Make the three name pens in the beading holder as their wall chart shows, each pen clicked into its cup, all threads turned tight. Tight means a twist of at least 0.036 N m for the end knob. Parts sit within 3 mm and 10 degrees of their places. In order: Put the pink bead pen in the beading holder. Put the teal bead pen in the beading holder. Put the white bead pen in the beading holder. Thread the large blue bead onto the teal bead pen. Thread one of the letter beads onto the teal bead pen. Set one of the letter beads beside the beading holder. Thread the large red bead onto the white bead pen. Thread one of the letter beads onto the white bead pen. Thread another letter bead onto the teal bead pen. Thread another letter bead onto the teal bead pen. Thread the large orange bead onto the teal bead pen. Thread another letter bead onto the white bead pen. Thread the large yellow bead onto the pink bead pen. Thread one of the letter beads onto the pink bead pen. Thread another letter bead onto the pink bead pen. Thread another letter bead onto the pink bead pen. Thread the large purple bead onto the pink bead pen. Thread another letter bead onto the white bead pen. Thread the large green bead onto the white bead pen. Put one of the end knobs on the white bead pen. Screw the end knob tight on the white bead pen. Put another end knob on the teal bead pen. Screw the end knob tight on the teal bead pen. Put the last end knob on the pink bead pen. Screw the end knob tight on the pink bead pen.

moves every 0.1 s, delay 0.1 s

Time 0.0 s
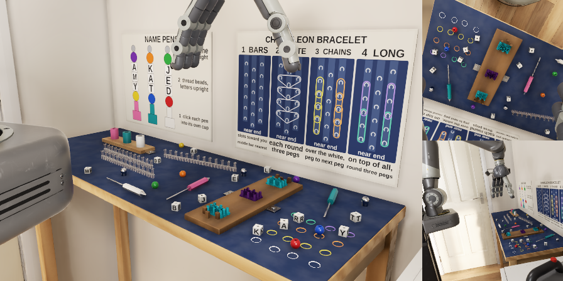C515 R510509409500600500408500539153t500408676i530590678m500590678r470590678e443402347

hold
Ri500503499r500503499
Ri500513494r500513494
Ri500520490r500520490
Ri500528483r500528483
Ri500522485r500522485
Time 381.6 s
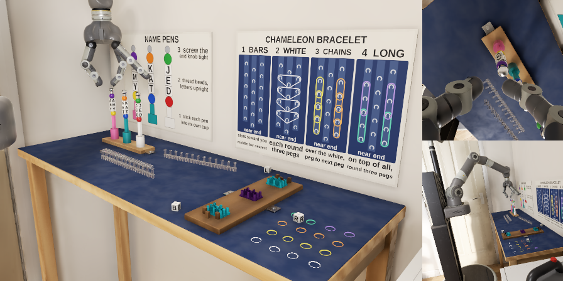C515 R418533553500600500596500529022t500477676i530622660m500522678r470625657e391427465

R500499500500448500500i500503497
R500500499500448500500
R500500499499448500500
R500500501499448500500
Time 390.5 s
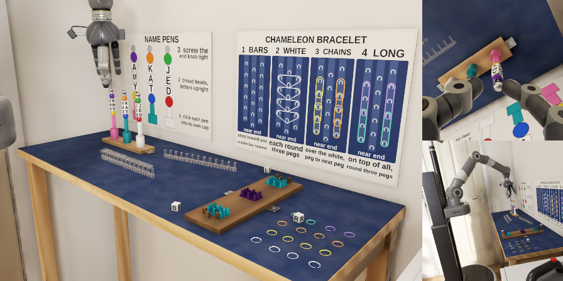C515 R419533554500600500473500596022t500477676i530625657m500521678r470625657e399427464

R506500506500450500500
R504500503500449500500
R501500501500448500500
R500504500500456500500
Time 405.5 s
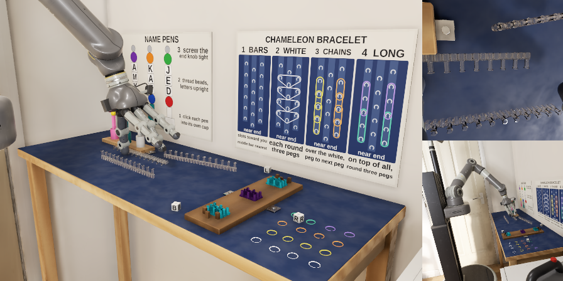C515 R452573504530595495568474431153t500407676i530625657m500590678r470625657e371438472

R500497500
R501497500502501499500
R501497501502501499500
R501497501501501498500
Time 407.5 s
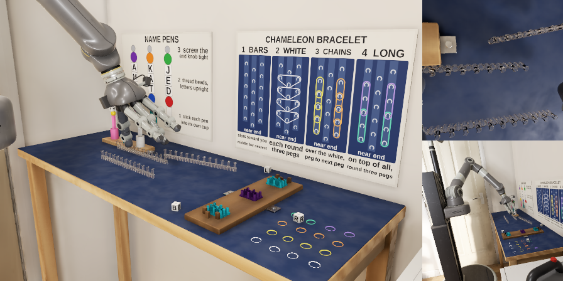C515 R454569506537593503566476429153t500407676i530625657m500590678r470625657e369434468

R500501500500500499500
hold
hold
R501500500
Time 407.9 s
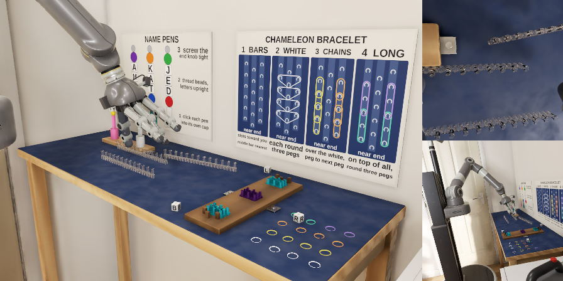C515 R454569506538593504566476429153t500407676i530625657m500590678r470625657e369434468

R502499501
R502498501
R501497500
R500496500499500501500
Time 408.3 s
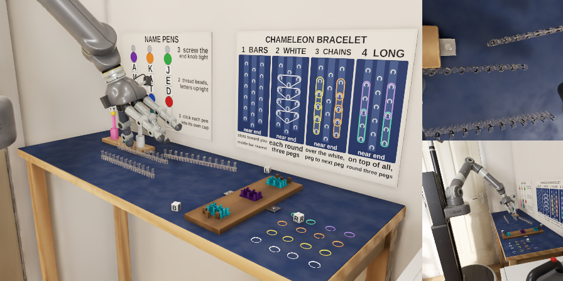C515 R455568506538592503566476429153t500407676i530625657m500590678r470625657e369434468

R500494499498500502500
R501490496496500503500
R500487493494500505500
R500487490493501507500
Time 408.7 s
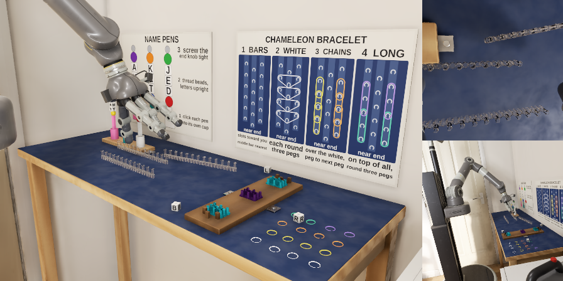C515 R454565505535594499567475430153t500407676i530625657m500590678r470625657e369433468

R502489487493501507500
R502493492495500505500
hold
hold
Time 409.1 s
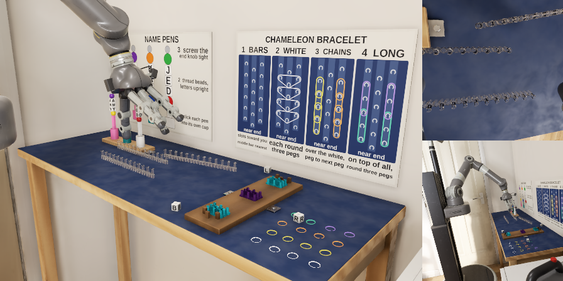C515 R455561501527596491568475432153t500407676i530625657m500590678r470625657e372431466

hold
R500500499
Ri500495504r500495504
R500500500i500485512r500485512
Ri500474517r500474517
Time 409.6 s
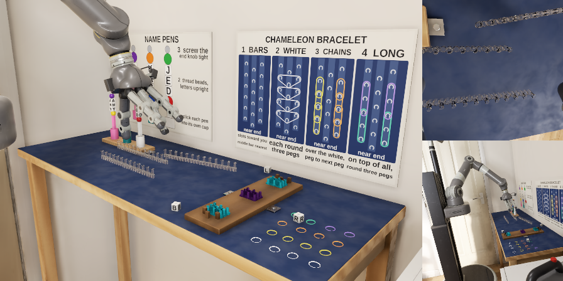C515 R455561501527596491568474432153t500407676i530622659m500590678r470622659e372431467

Ri500472517r500472517
Ri500480510
Ri500489505r500489505
hold
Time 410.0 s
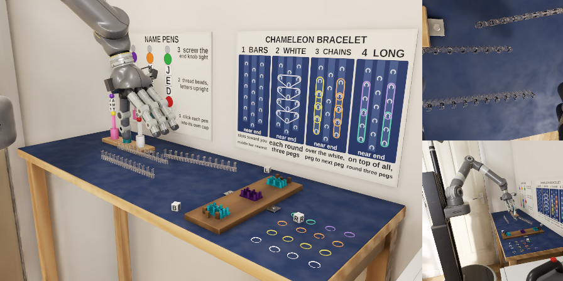C515 R455561501527596491568474432153t500408676i530593677m500590678r470594677e372431467

Rt500499500
Rt500504500i500495500m500496500r500496500
Rt500512500i500488500m500488500r500488500
Ri500489500
Rt500510499i500489499m500490499r500490499
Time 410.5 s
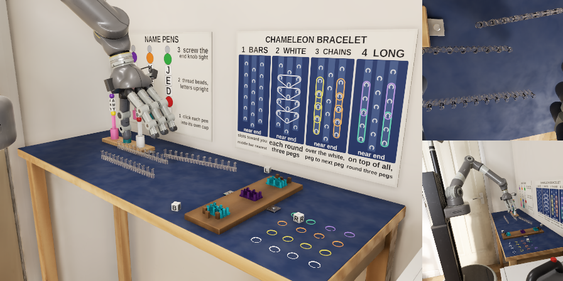C515 R455561501527596491568474432149t500412676i530585679m500585679r470585679e372431467

Rt500508499i500489499m500490499r500490499
Rt500507500i500489500m500489500r500489500
Rt500506500i500488500m500488500r500488500
Rt500507500i500487500m500488500r500488500
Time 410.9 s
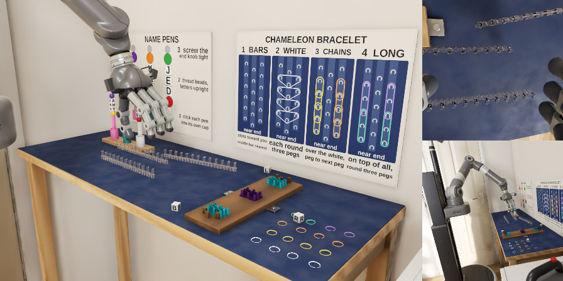C515 R455561501527596491568474432124t500424676i530570678m500571678r470571678e372431467

Rt500508500i500488500m500488500r500488500
Rt500508500i500488500m500488500r500488500
Rt500509500i500488500m500488500r500488500
Rt500510500i500488500m500488500r500488500
